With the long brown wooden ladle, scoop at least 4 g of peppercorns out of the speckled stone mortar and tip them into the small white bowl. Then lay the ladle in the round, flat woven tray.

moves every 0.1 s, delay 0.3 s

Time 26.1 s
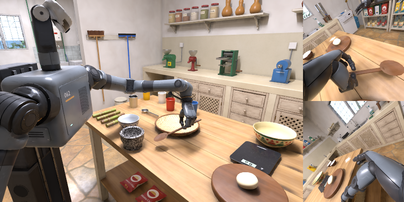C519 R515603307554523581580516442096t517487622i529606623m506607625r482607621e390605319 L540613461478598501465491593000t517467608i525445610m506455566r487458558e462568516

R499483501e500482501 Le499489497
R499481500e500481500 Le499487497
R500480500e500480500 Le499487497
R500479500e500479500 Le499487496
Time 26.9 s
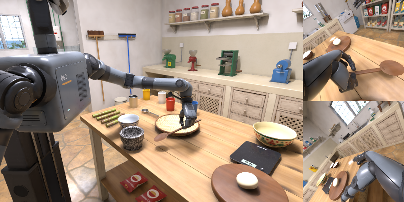C519 R514588307554523581580516442096t517487622i529606623m506607625r482607621e390590319 L540614461478598501465491593000t517467608i525445610m506455566r487458558e461558513

R500477500e500479499 Le500487495
R500477500e500479499 Le500487494
R499478500e500479500 Le500486494
R499478500e500479500 Le501486494
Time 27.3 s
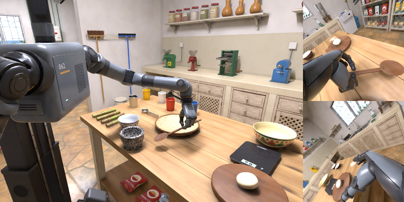C519 R515578307554523581580516442096t517487622i529606623m506607625r482607621e390581318 L540614461478598501465491593000t517467608i525445610m506455566r487458558e461552511

R500480500e500480500 Le501486494
R500480500e500480500 Le501486493
R500482500e500480501 L500499500e501486492
R500484500e500480502 Le501486492
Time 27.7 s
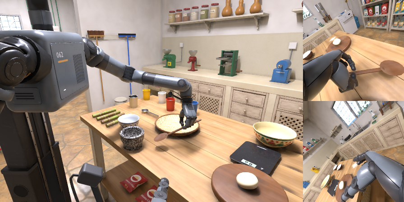C519 R514568307554523581580516442096t517487622i529606623m506607625r482607621e390572318 L540614461478598501465491593000t517467608i525445610m506455566r487458558e462547508

R500485500e500481502 Le502486492
R500486500e500485502 Le502488493
R500488500e500488501 Le501491495
R500490500e500491500 Le501493496
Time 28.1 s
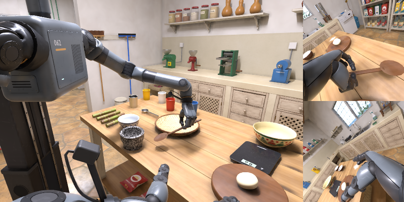C519 R514560307554523581580517442096t517487622i529606623m506607625r482607621e390563318 L540614461478598501465491593000t517467608i525445610m506455566r487458558e462541505

R500492500e500492500
R500494500e500494500 L500498500
R500496500
hold
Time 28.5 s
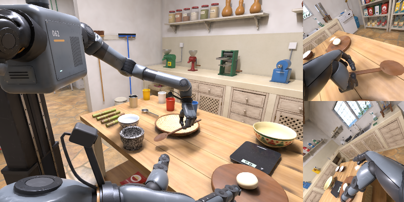C519 R515555307554523581580516442096t517487622i529606623m506607625r482607621e390557319 L540614461478598501466491593000t517467608i525445610m506455566r487458558e463536503

L500500500
hold
hold
hold
